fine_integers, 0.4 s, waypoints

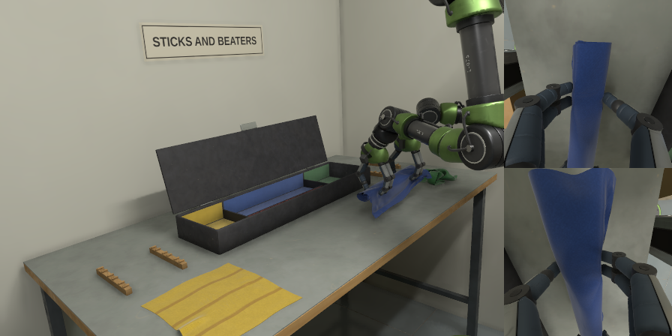R 355 -95 893, 0 0 -100, -100 1 0, 53, tips 0 -47 145, 12 23 147, -12 23 147. L 365 107 894, 0 0 -100, 100 0 0, 41, tips 0 30 145, 12 -28 147, -12 -29 147. Base. Camera -282 1231 1295, 72 -66 -24, -69 -72 -8
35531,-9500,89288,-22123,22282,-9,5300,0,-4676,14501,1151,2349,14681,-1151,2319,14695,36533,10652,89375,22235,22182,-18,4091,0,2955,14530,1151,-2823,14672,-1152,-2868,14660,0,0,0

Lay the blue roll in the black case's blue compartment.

35466,-9620,89283,-22123,22216,-59,3891,0,-3584,14446,1152,1418,14394,-1151,1459,14389,36531,10601,89307,22231,22174,-2,2684,0,1871,14274,1151,-1946,14494,-1152,-2028,14484,2,412,0
